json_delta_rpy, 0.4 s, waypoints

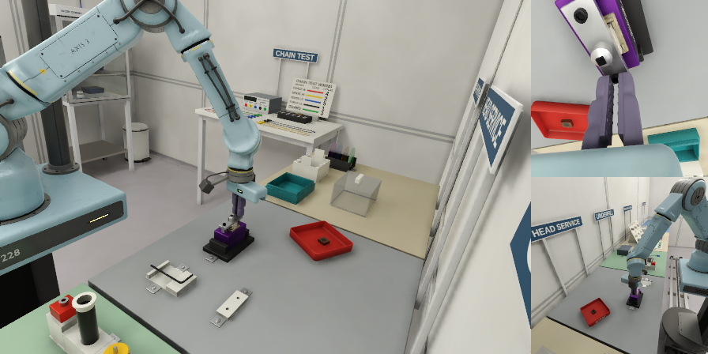R 427 356 95, 1 0 -100, -98 18 -1, 6. Camera 824 -240 498, -44 81 -39, 85 51 10

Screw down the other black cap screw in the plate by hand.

{"arm": {"position": {"x": 0.9, "y": 2.1, "z": -1.0}, "rotation": {"roll": 0.3, "pitch": 0.2, "yaw": -52.2}, "grip": 0.00}}
